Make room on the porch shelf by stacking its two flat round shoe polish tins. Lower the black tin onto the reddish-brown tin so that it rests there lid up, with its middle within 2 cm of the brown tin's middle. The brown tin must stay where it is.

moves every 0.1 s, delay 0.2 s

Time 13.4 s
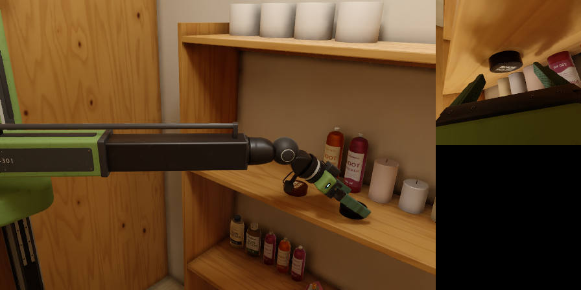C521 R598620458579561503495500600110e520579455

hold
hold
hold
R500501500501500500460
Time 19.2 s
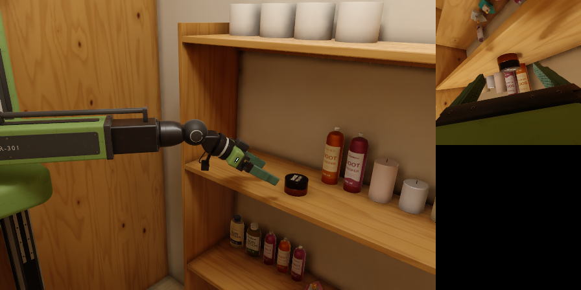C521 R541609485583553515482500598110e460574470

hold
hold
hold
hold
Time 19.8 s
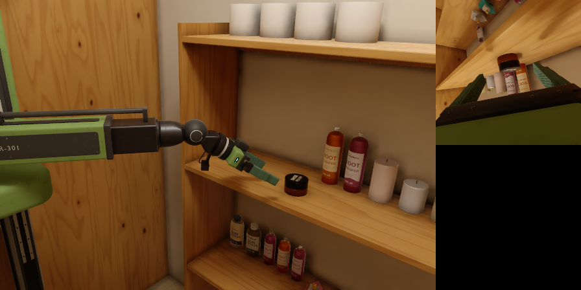C521 R541609485583553515482500598110e460574470

done
